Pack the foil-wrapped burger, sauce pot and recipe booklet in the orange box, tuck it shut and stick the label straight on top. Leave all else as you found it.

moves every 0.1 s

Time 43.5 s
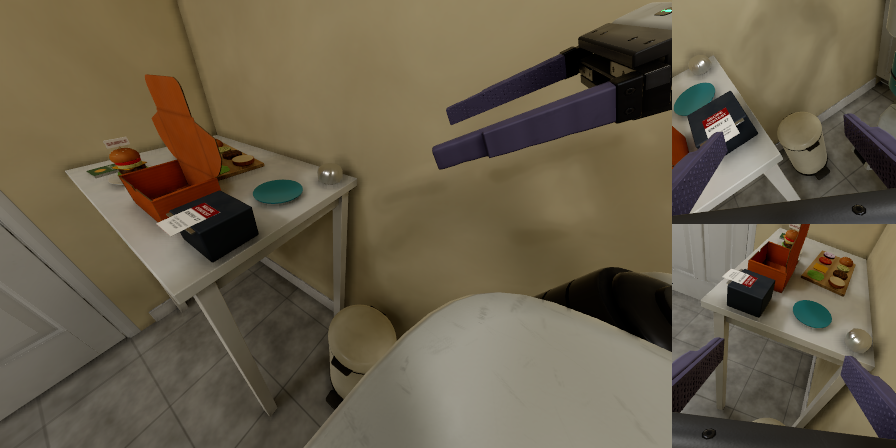C537 R534519323425551542542489590128e621550287 L420532286571555545545514412128e385540197 E455537

hold
R500498500 L500498500
R500494500e500494500 L500494500e500494500
R500489500e500489499 L500489500e500488500
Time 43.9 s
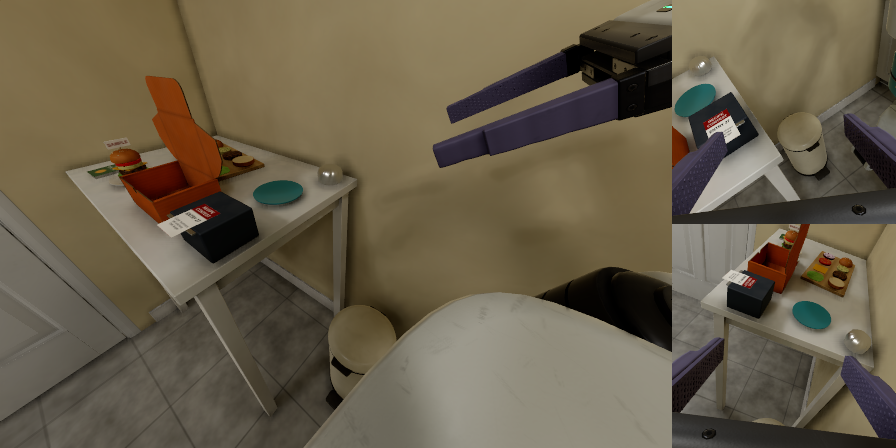C537 R534519323425551542542489590128e621550287 L420532286571555545545514412128e386540197 E455537

R500484500e500484499 L500484500e500483499
R500479500e500480500 L500480500e500480500
R500475500e500475502 L500475500e500477501
R500474500e500475504 L500474500e500476502
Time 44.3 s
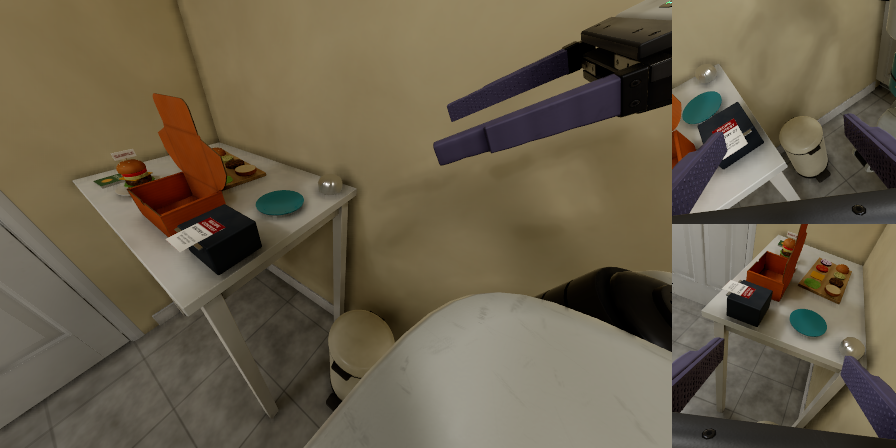C537 R534518323425551542542489590128e621550288 L420531286571555545545514412128e386540197 E455537

R500479500e500479502 L500479500e500480501
R500484500e500484500 L500484500e500484500
R500485500e500485500 L500485500e499485500
R500485500e500485500 L500485500e499485499
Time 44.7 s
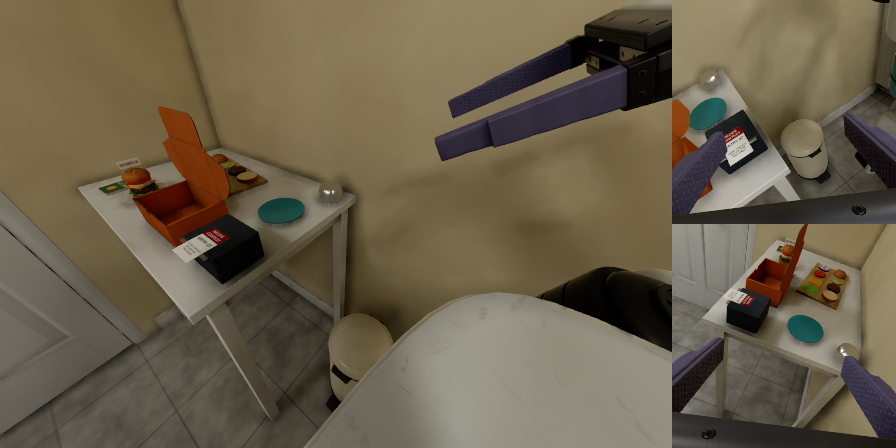C537 R534517323425551542542489590128e621548288 L420530286571555545545514412128e386539197 E455537

R500484500e500484500 L500484500e499485500
R500483500e500483500 L500483500e500483500
R500485500e500485499 L500485500e500485500
R500484500e500484500 L500483500e499484500
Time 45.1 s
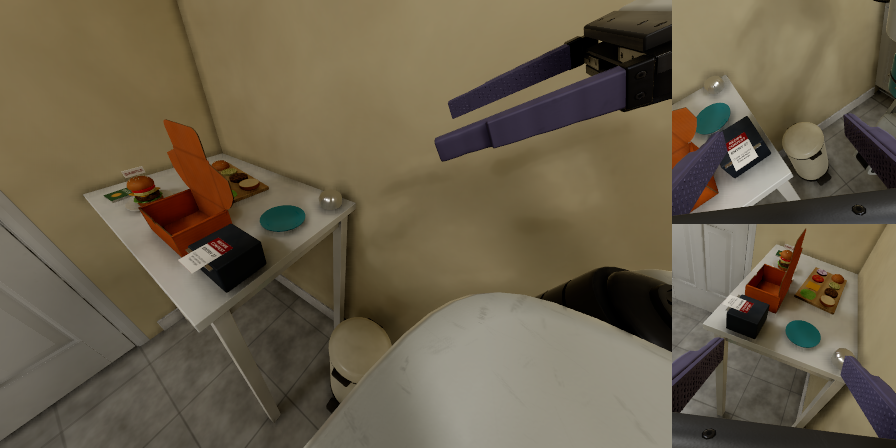C537 R534517324425551542542489590128e621549288 L420530286571555545545514412128e386539197 E455537

R500484500e500484499 L500484500e500483500
R500483500e500483499 L500484500e500483500
R500480500e500480500 L500481500e500480500
R500481500e500481500 L500480500e500480500
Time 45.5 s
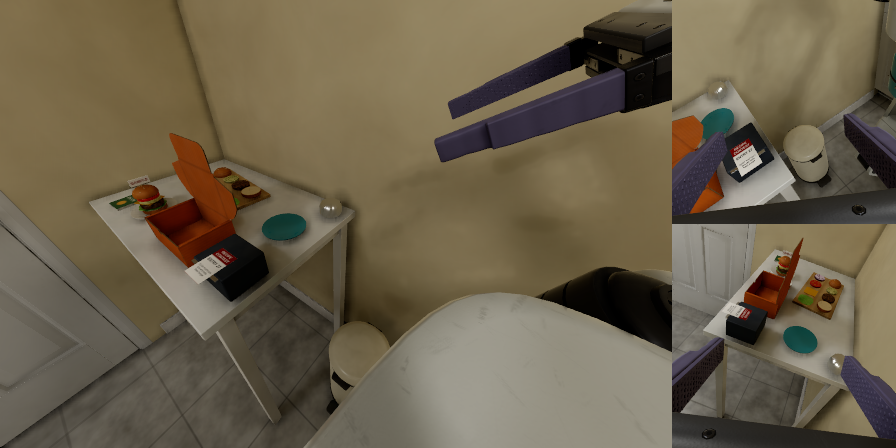C537 R534517324425551542542489590128e621549288 L420530286571555545545514412128e386539197 E455537

R500482500e500482500 L500481500e500482500
R500481500e500481500 L500481500e500481500
R500482500e500482500 L500482500e500482500
R500484500e500484500 L500484500e500484500
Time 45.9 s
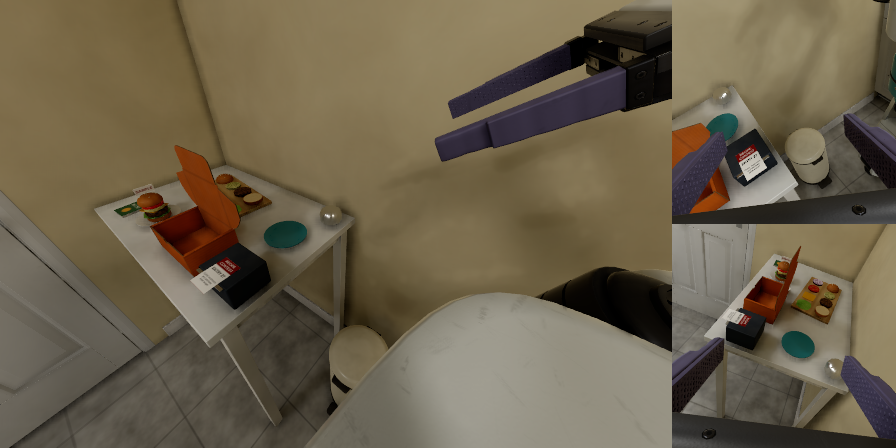C537 R534517324425551542542489590128e621548288 L420530286571555545545514412128e386539197 E455537

R500485500e500485500 L500485500e499486499
R500484500e500485500 L500485500e500484500
R500486500e500485498 L500486500e500484499
R500490500e500489496 L500490500e500487498
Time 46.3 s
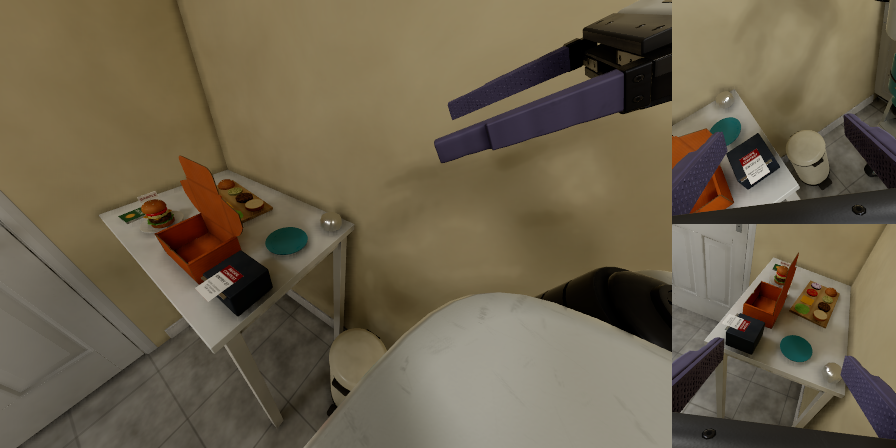C537 R534518324425551542542489590128e621549288 L420531286571555545545514412128e386539197 E455537

R500495500e500495497 L500495500
hold
hold
hold
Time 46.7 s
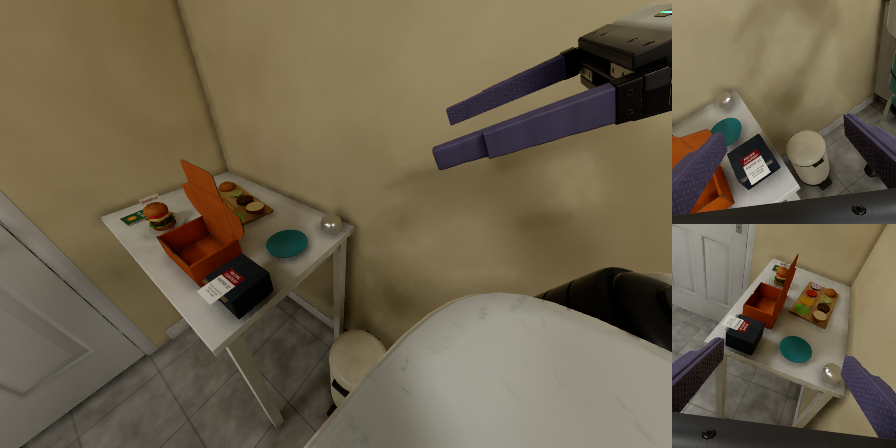C537 R534519324425551542542489590128e621550287 L420532286571555545545514412128e385540196 E455537

hold
hold
E513505
E540515
E575527
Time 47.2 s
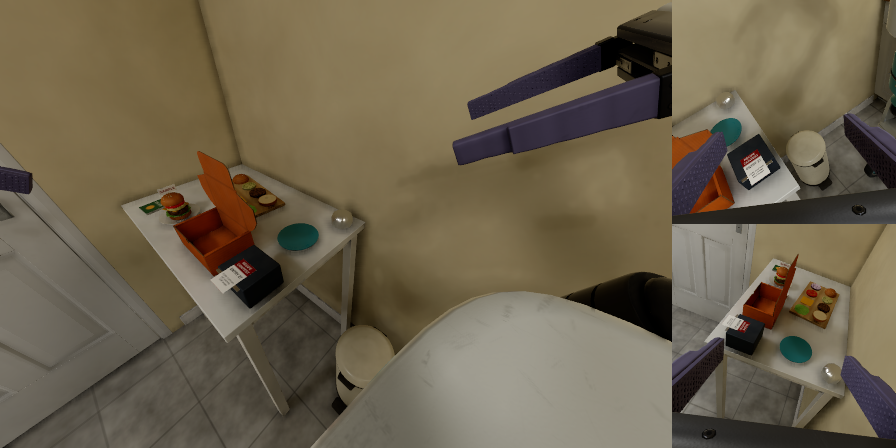C539 R542518320429551548550489586128e626549276 L426531293575555538537514408128e383539208 E460539

E606539
E624546
E627547
E614542
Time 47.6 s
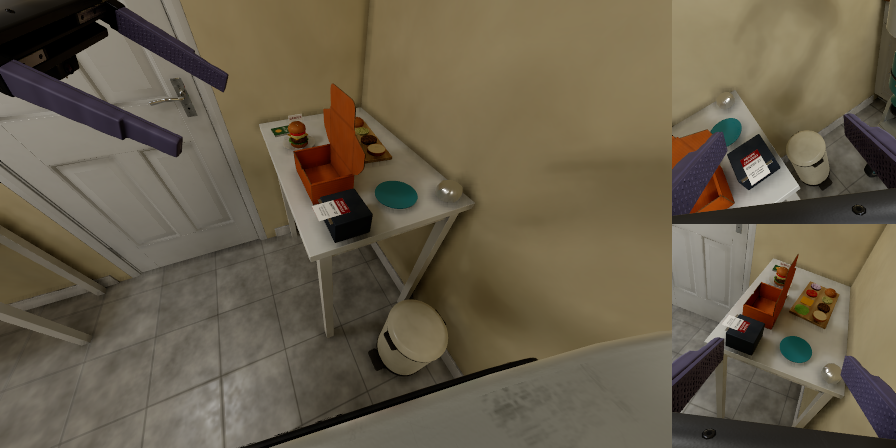C550 R582515290462551577586489550128e633545210 L467528324584555496487514402128e388535271 E490550

E586531
hold
hold
hold
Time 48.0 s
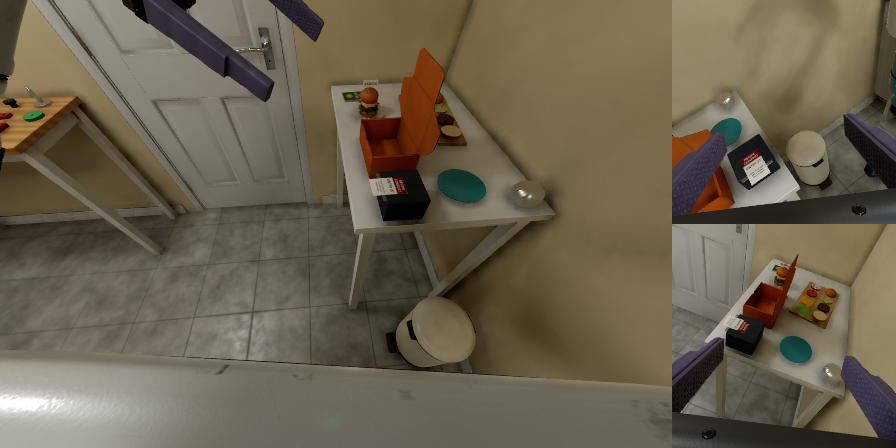C554 R593513271481551584595489529128e625544181 L489526331581555477465514408128e400534297 E503554

hold
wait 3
B500500501
B503500507
B506500516
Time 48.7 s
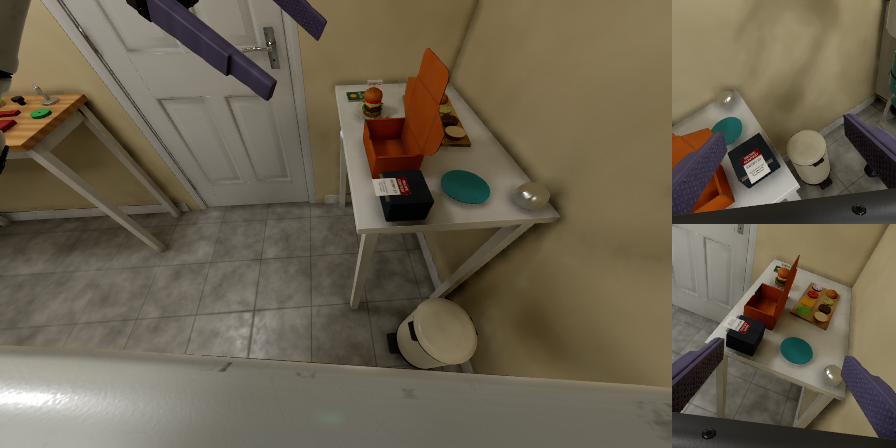C554 R593513271481551584595489528128e624544180 L490526331580555477464514408128e400534298 E503554

B510500527
R499500502 L499500501 B514501537
B518501546
B521501554
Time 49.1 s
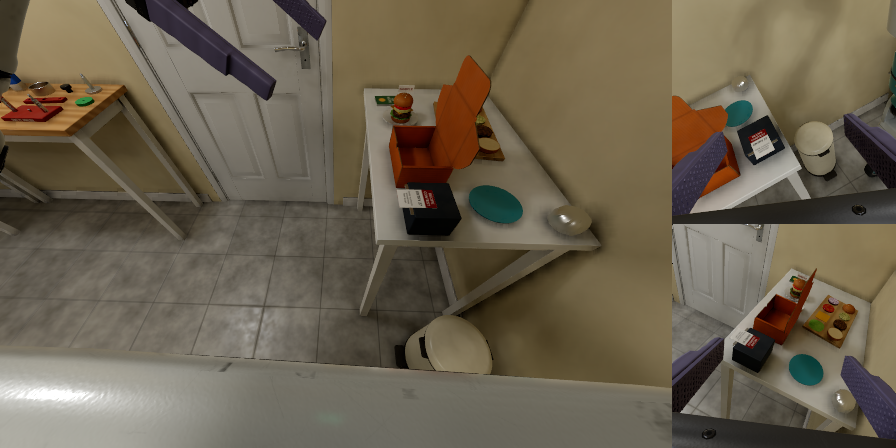C554 R593513271481551584595489528128e624544177 L490526331580555477464514408128e402534298 E503554

R499500501 L499501501 B524501562
B526501568
B528502572
L499500500 B529502576
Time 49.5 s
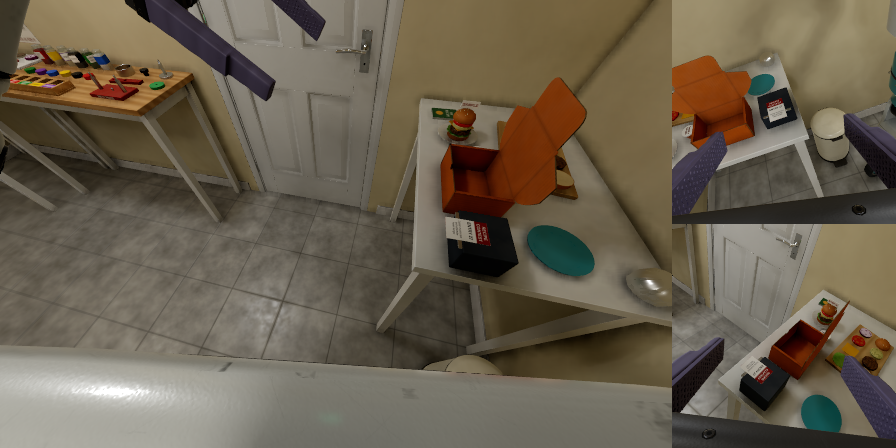C554 R593513271481551584595489528128e623543176 L489526331580555477464514408128e402534298 E503554

B530502578
B530502579
R500500500 B530503579
B529503577
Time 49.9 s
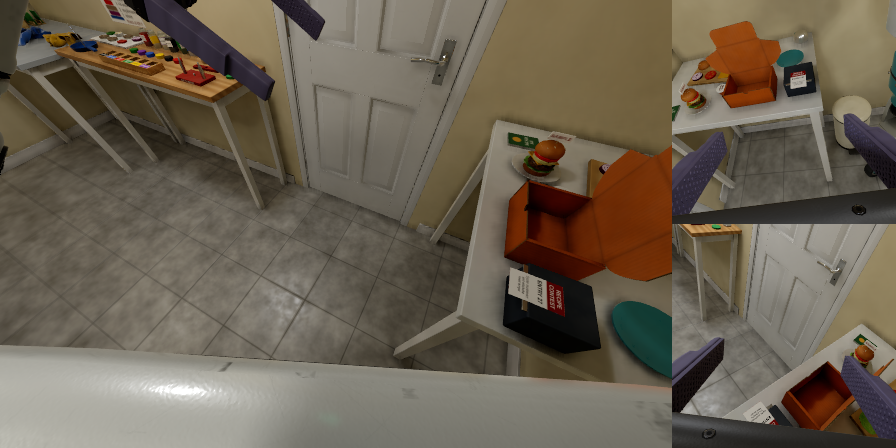C554 R593513271481551584595489528128e623543176 L489526331580555477464514408128e402534298 E503554

B528502573
B526501569
B524501563
B521501556
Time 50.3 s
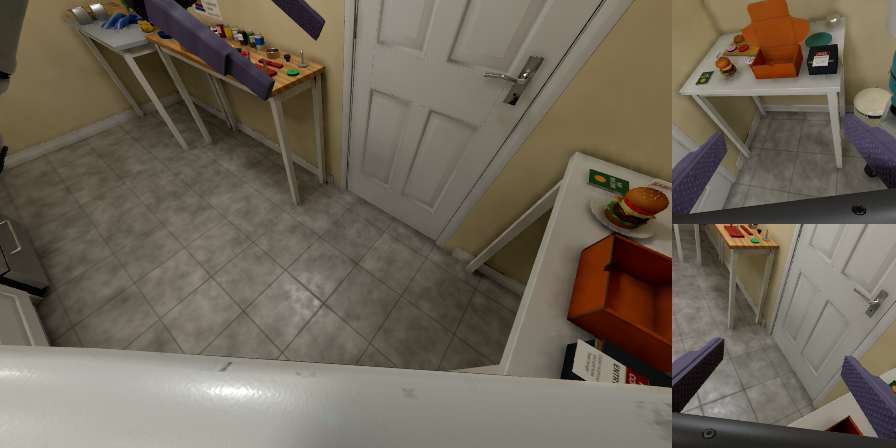C554 R593513271481551584595489528128e624543177 L489526331581555477464514408128e401534298 E503554

B518501548
B515501539
L501499499 B511501530
R501500498 B507500520
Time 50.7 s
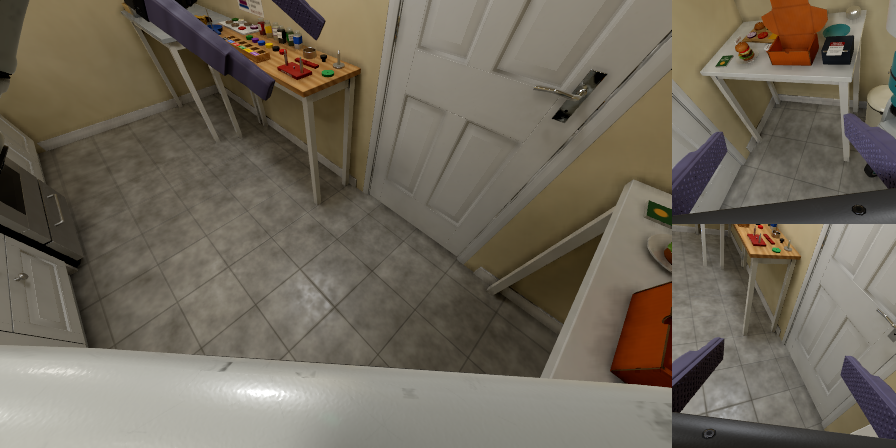C554 R593513271481551584595489528128e624543179 L489526331581555477464514408128e400534297 E503554

L501500499 B504500510
L502500499 B504500502
B511500499
B522500499
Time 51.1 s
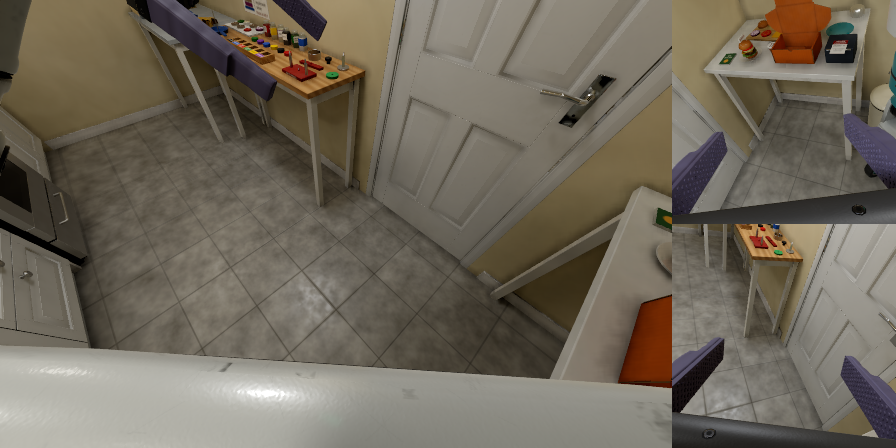C554 R593513271481551584595489528128e624544181 L490526331580555477464514408128e400534297 E503554

B533500500
B542500500
B550500500
L500500501 B557500500
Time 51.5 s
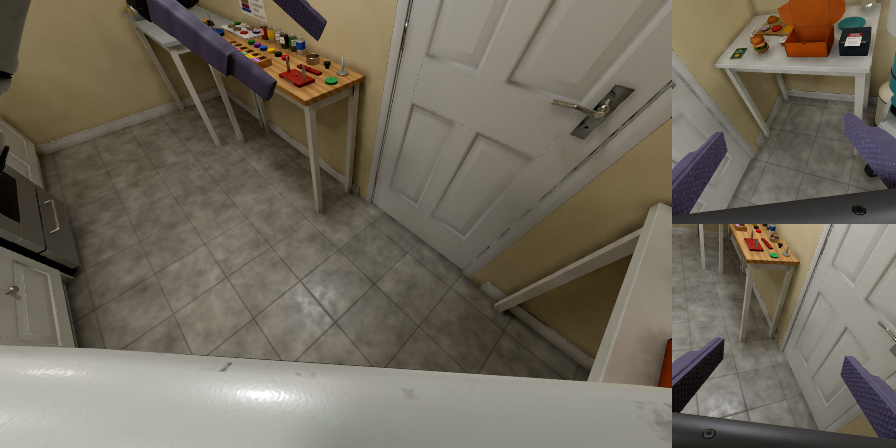C554 R593513271481551584595489528128e624544178 L490526331580555477464514408128e400534294 E503554

B562500500
B565500500
B566500500
B567500500
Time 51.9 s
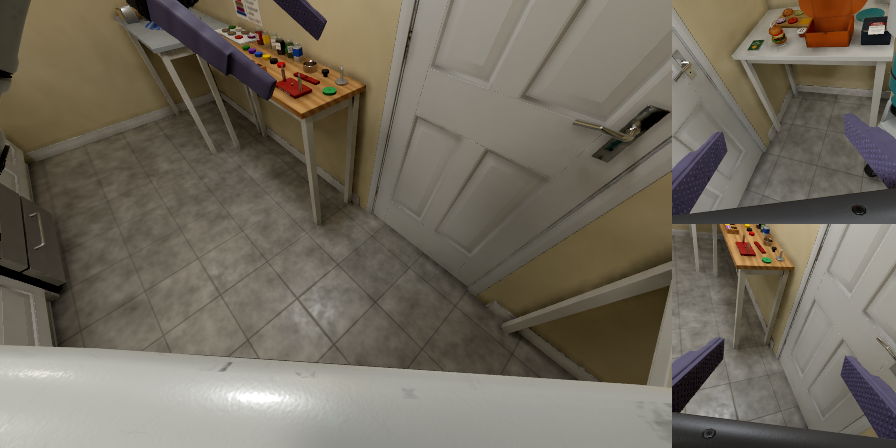C554 R593513271481551584595489528128e624544177 L490526331580555477464514408128e400534293 E503554

B565500500
B562500500
B557500499
B551500499
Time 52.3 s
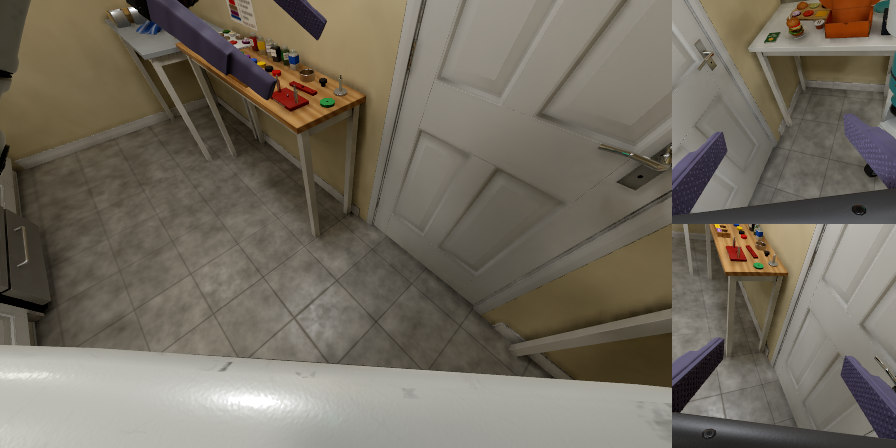C554 R593513271481551584595489528128e624544178 L490526331580555477464514408128e400534294 E503554

B543500500
B535500500
B525500500
B514500500
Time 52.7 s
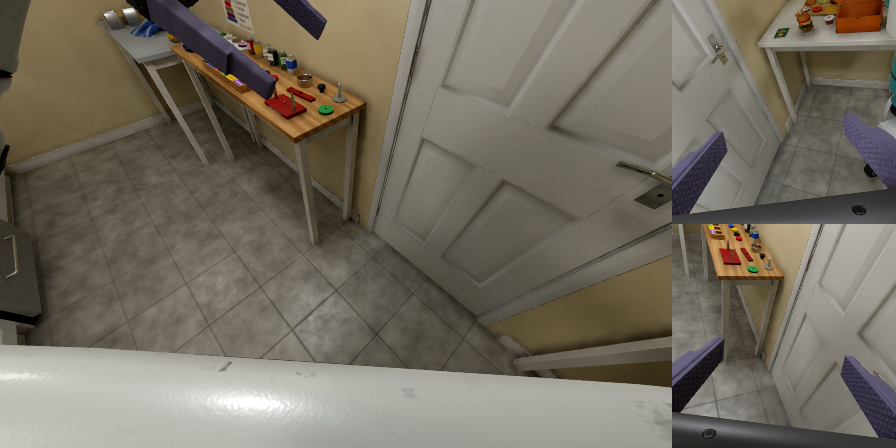C555 R593513271481551584595489528128e624543180 L490526331580555477464513408128e400533296 E503554

B505500500
B501500497
B501500491
B503500485
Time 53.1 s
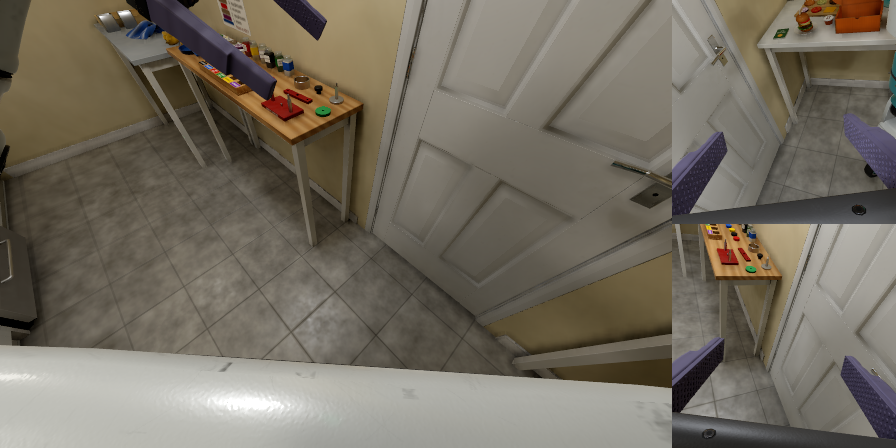C554 R593513271481551584595489528128e625544182 L490526331580555477464514408128e400534296 E503554

B505500480
B507499475
B508499470
R501500500 L501500500 B509500465
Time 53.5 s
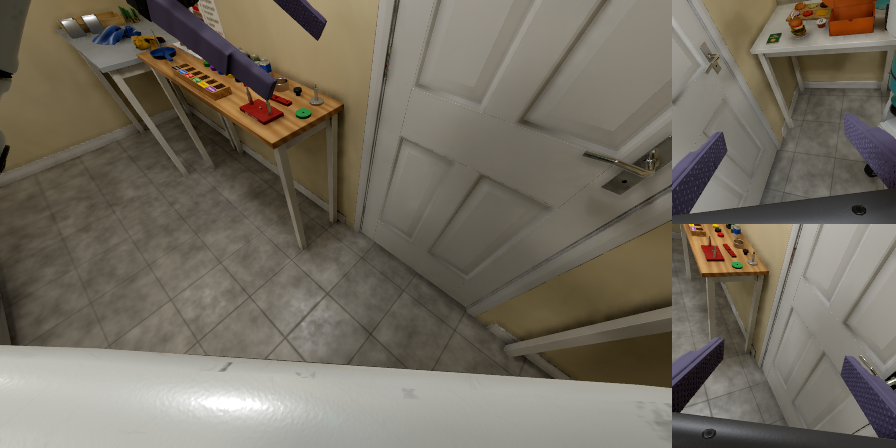C554 R593513271481551584595489528128e625544182 L490526331580555477464514408128e399534295 E503554

L501500500 B510500460
B511500456
B512500451
B513499446
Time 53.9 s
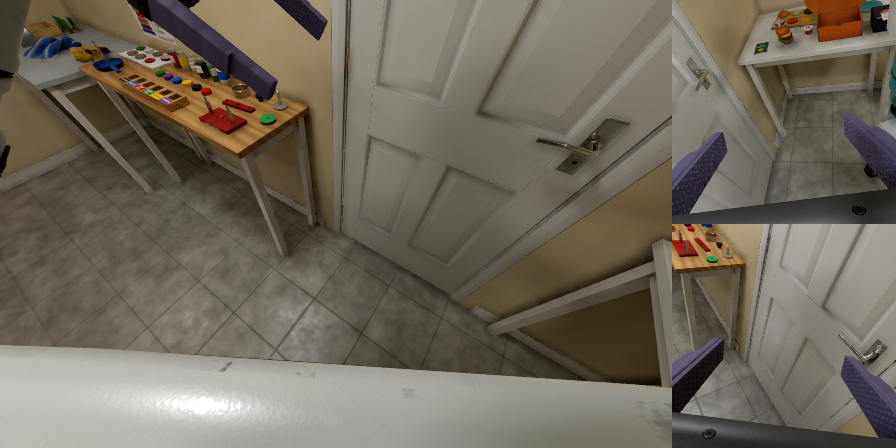C554 R593513271481551584595489528128e625544183 L490526331580555477464514408128e398534294 E503554

R500500499 B514499442
L501500500 B515499438
B516499435
B517499432
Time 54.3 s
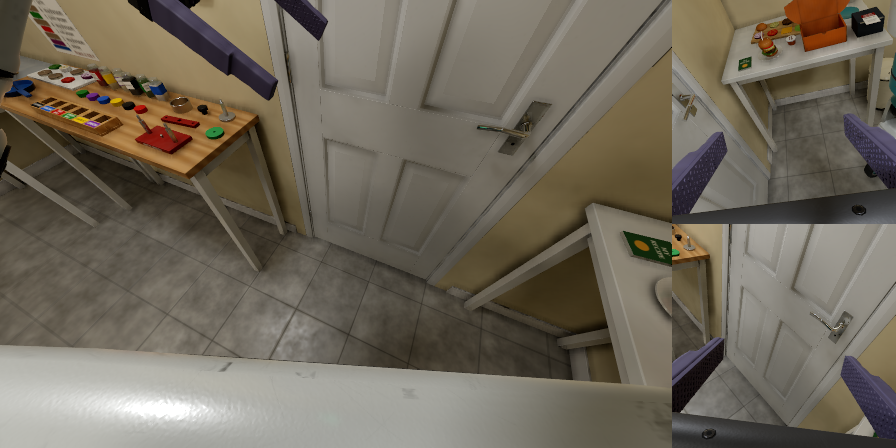C554 R593513270481551584595489528128e625544183 L490526331580555477464514408128e398534294 E503554

B518499428
B518499425
B518499423
B519498421
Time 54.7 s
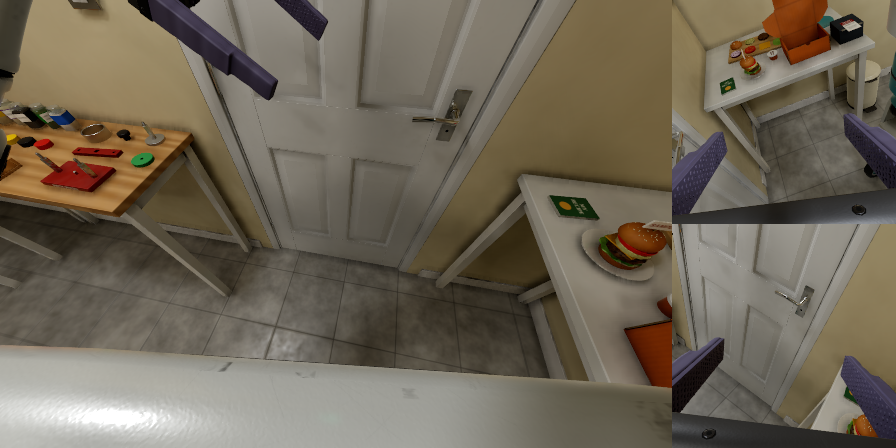C554 R593513270481551584595489528128e625544184 L490526331580555477464514408128e398534293 E503554

B520498419
L501500501 B520498417
B520499416
B521499415
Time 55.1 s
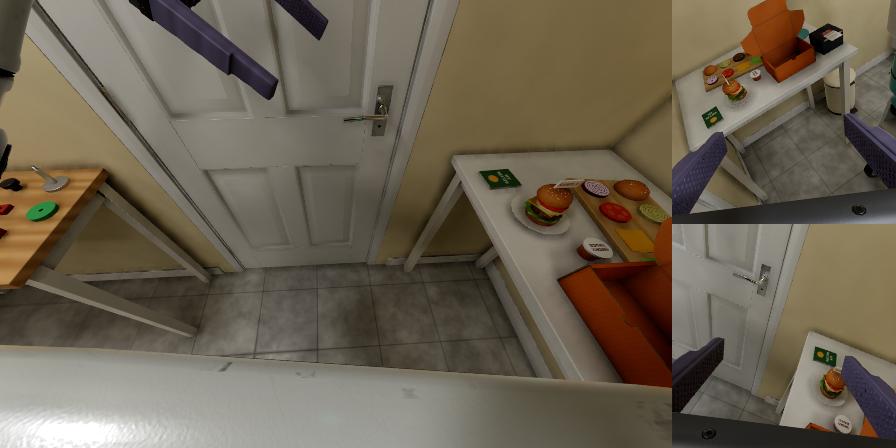C554 R593513270481551584595489528128e625544184 L490526331580555477464514408128e398534293 E503554

B521499415
B521498415
R501500500 B521498415
B520498415
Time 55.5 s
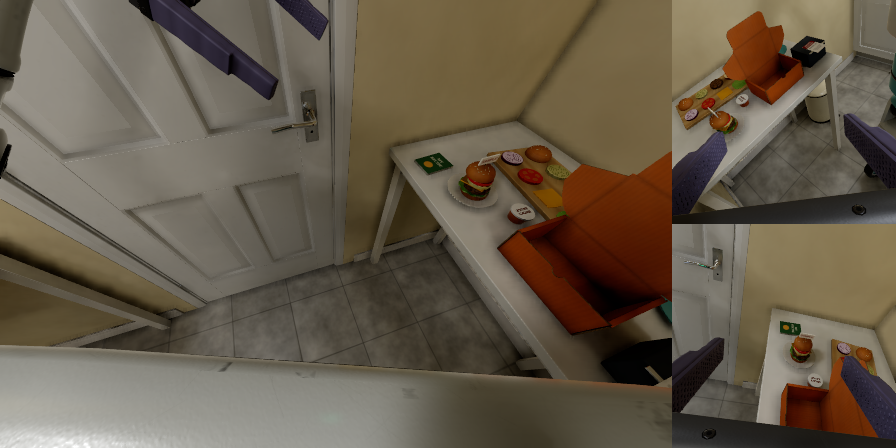C554 R594513270481551584595489528128e625544184 L490526331580555477464514408128e398533293 E503554

B520498416
B520499418
B520499419
B519499421
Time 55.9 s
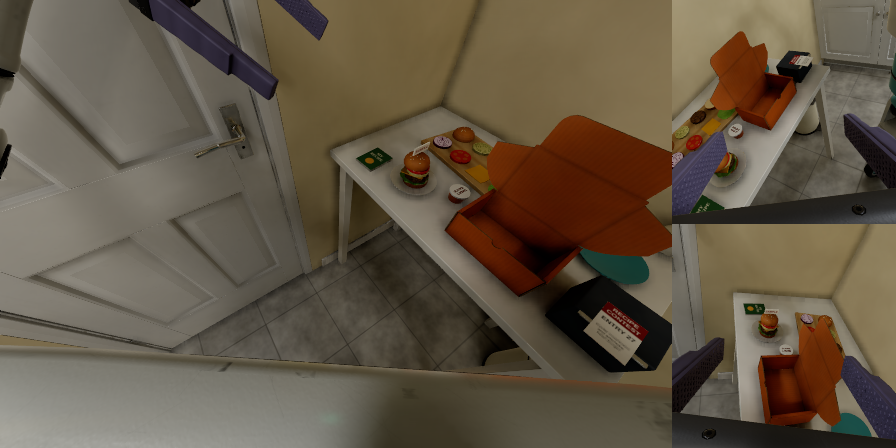C554 R594513270481551584595489528128e625544183 L490526331580555477464514408128e398533293 E503554

B518498423
B518498426
B518499429
B517499432
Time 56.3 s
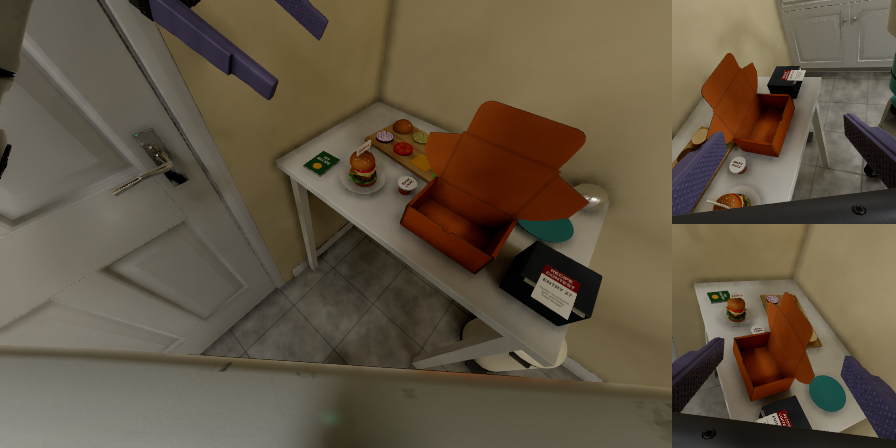C554 R594513270481551584595489528128e625544183 L490526331580555477464514408128e398533294 E503554

B515499435
B514499438
L500500499 B514500442
B513500447
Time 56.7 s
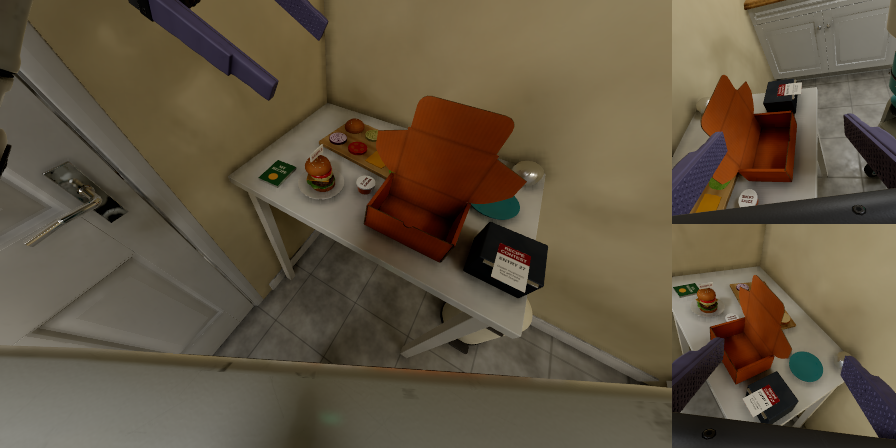C554 R594513270481551584595489528128e625544183 L490526331580555477464514408128e399534295 E503554

R499500501 B512499452
B511499456
B510500461
L499500500 B508500466
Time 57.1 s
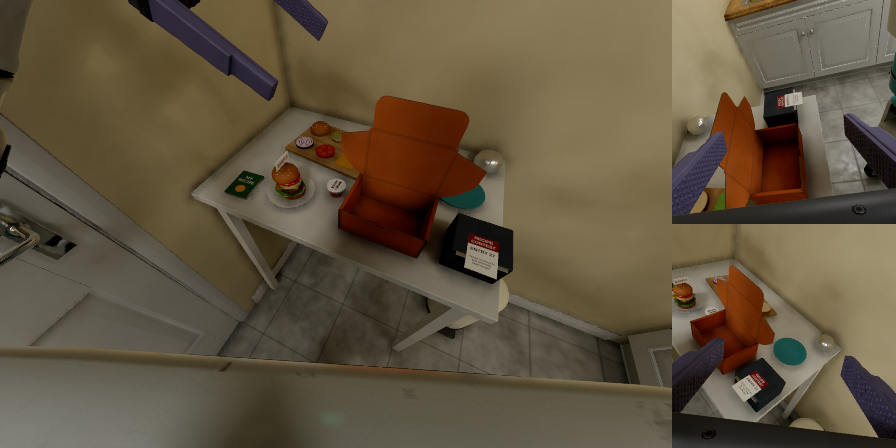C554 R594513270481551584595489528128e625544182 L490526331580555477464514408128e399534295 E503554

B507500471
R500500500 B506500475
B505500481
B503500487
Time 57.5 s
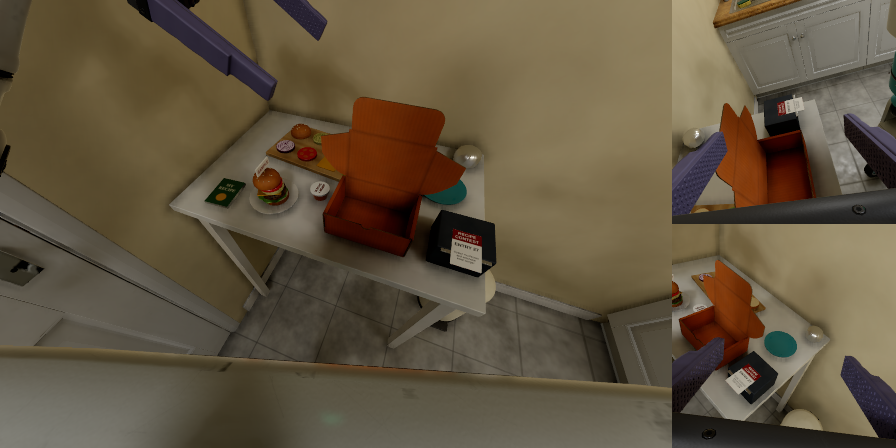C554 R594513271481551584595489528128e624544181 L490526331580555477464514408128e400534296 E503554

R499500500 L499500500 B502500492
R499500500
hold
hold
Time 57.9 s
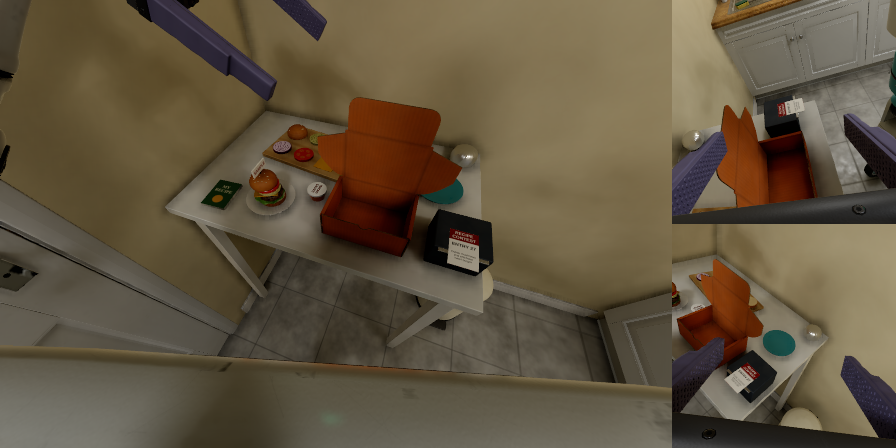C554 R593513271481551584595489528128e624544181 L490526331580555477464514408128e400534297 E503554

hold
hold
E498500
E481497
E456493
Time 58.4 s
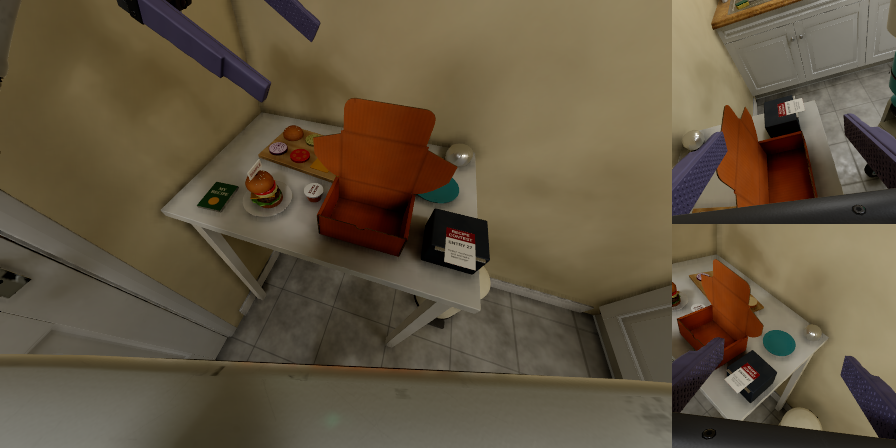C554 R592513274478551583594489532128e626544186 L486526330581555480468514406128e398534293 E501554

E438490
E440490
E460493
hold
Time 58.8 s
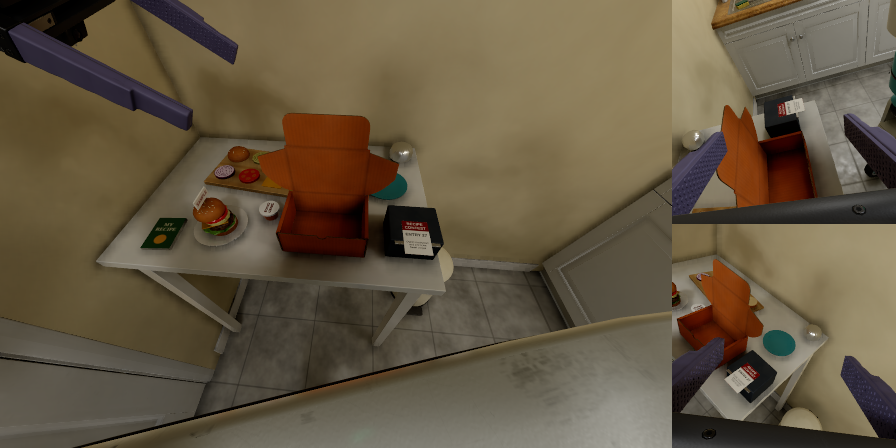C552 R580514293460551576584489553128e634544215 L464527324584555499490514401128e386534267 E488552

hold
hold
hold
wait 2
R502505513500501500500 L497502508504498502500
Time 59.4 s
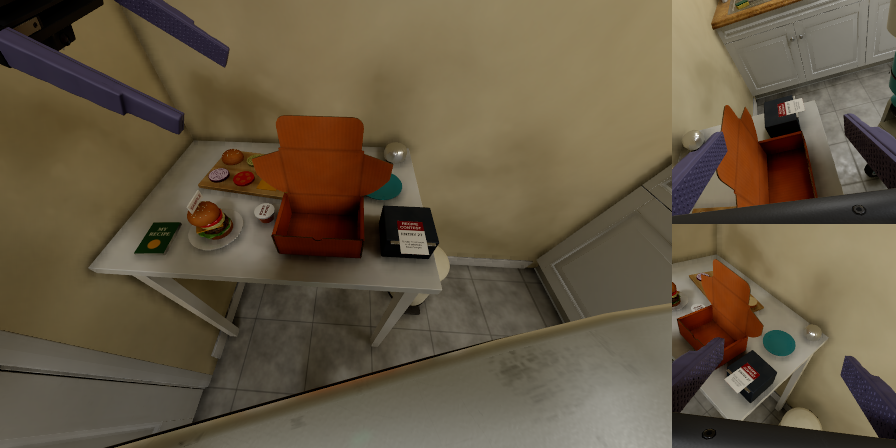C552 R579514294458551575584489554128e634544217 L463527323584555500491514401128e386534266 E487552

R504511527499502500497 L493504516508496504500
R505517539498502500500 L490505524512495505500
R506521547499503500495 L489506529515494506500
R505524550499503500500 L487506531516493507500
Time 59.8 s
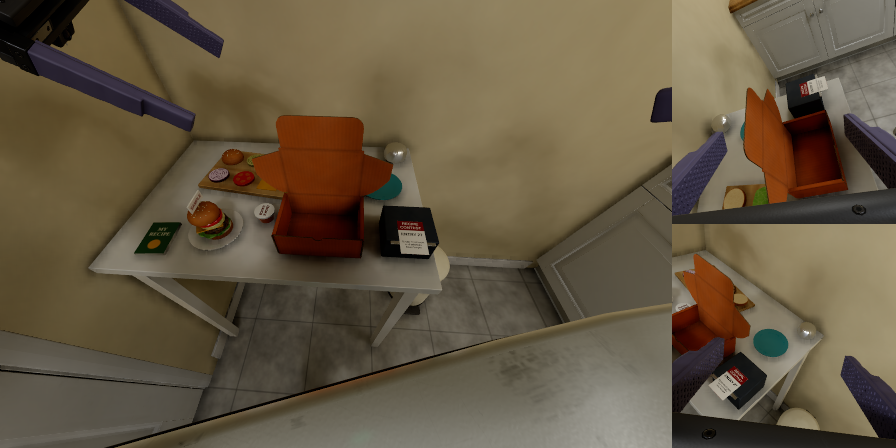C552 R581521310461553575585490551125e635542219 L459529333579559516497530405128e385534265 E487552

R503525549499504500496 L486506532516493508500
R502526549499504500500e505490517 L486506533516493508500
R500528549499504500500e505489522 L485505533516493508500
R498529548498505500500e505488525 L484505533516493508500
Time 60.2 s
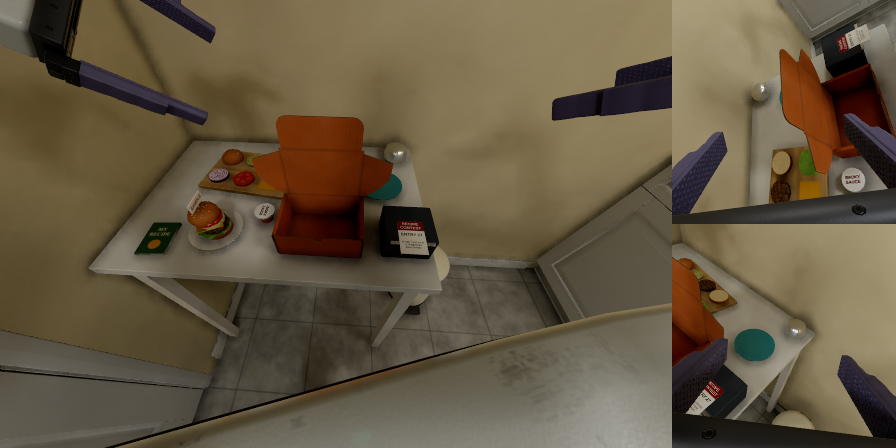C552 R582532332464554576588492548121e637538226 L453532347569562538501552415128e384534264 E487552

R496530546498505500496e505488528 L484505533516493508497
R494531545499504500500e503490532 L485505533516493508500
R493532545499504500500e502494535 L485505532515494508496
R493533545498505501500 L485505531515494509500
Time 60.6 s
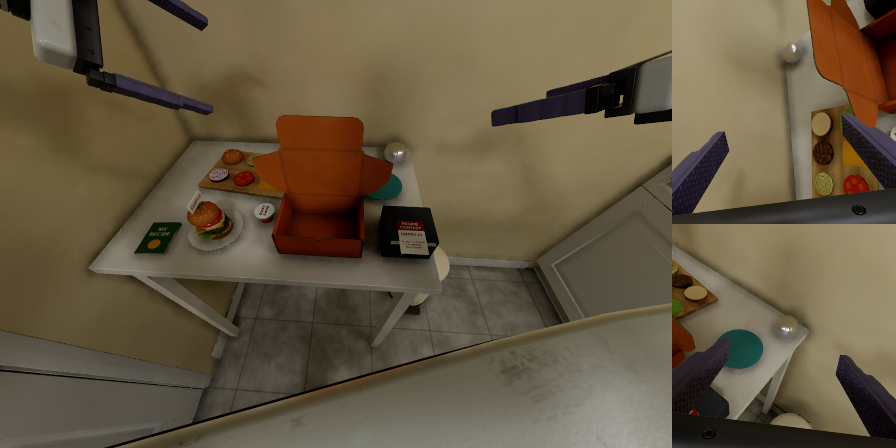C552 R579546351469557576590493543117e638533241 L446534361557558559501571429124e384536263 E487552

R491534543498505501495 L484504531516494509500
R489534542498505500500 L485503529516495509500
R488534542498505500500 L486504527515495510500
R487535542498505501500 L486504526515495510500e498505497
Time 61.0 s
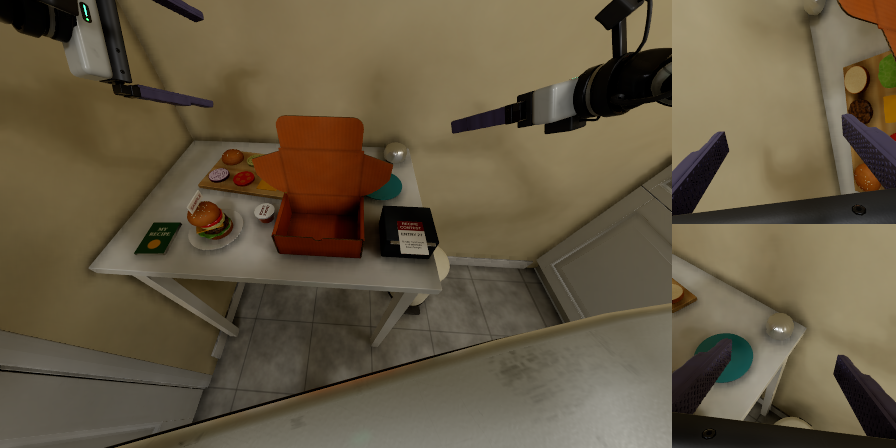C552 R574561370473560576593495537112e636533259 L439535374543549575494585448124e384539263 E487552

R487536541498506501497 L487503524515496510500
R486535540498506500500 L487503522515496511500
R485535540498505500500 L488503520515496511497
R485536540498505500500 L489502518515496511500
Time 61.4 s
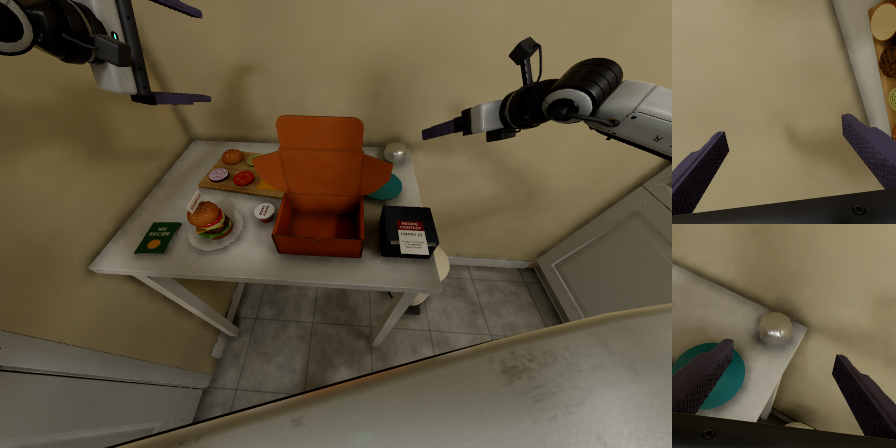C552 R568577387478562575595497530109e629538277 L434537384532537587482593467124e384542262 E487552

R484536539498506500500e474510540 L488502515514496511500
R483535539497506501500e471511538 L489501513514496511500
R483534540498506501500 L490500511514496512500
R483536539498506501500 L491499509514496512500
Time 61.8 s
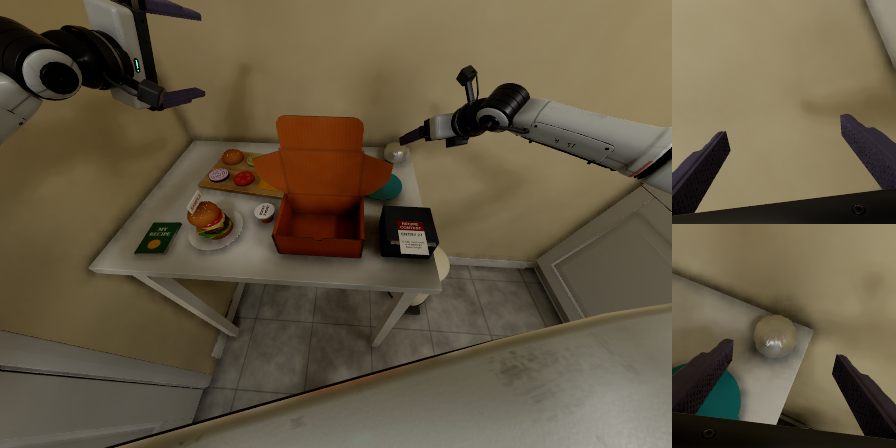C552 R561592404484565574598499522109e616543294 L429537390521522595466593486121e384547262 E487552

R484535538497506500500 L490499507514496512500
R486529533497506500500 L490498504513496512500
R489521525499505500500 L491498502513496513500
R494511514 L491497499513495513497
